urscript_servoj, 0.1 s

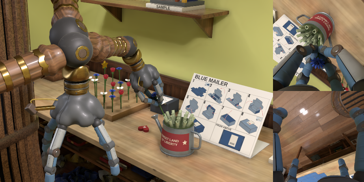R joints 66 61 -97 130 63 -103 -27, 497 -234 327, 0 0 -100, 0 100 0, 195, tips 0 -110 179, 109 0 179, 0 109 179, -109 0 179. L joints -54 73 136 142 -17 -60 -42, 397 426 244, 31 40 -86, -30 -82 -48, 1, tips 0 10 179, 10 0 179, 0 -10 179, -10 1 178. Torso joints 581. Camera 1037 -911 816, -46 82 -34, 87 49 2
servoj([1.1492, 1.0591, -1.7002, 2.2731, 1.0920, -1.8038, -0.4701]) # right
rq_move(0) # right
set_thumb([0.000, -0.110, 0.179]) # right
set_index([0.109, 0.000, 0.179]) # right
set_middle([0.000, 0.109, 0.179]) # right
set_ring([-0.109, 0.000, 0.179]) # right
servoj([-0.9388, 1.2769, 2.3782, 2.4799, -0.2889, -1.0537, -0.7312]) # left
rq_move(254) # left
set_thumb([0.000, 0.010, 0.179]) # left
set_index([0.010, 0.000, 0.179]) # left
set_middle([0.000, -0.010, 0.179]) # left
set_ring([-0.010, 0.001, 0.178]) # left
set_torso([0.581])

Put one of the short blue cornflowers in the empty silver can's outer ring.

servoj([-0.9385, 1.2712, 2.3826, 2.4742, -0.2836, -1.0528, -0.7305]) # left
rq_move(255) # left
set_thumb([0.000, 0.005, 0.175]) # left
set_index([0.002, 0.001, 0.174]) # left
set_middle([-0.001, -0.002, 0.174]) # left
set_ring([-0.002, 0.000, 0.173]) # left
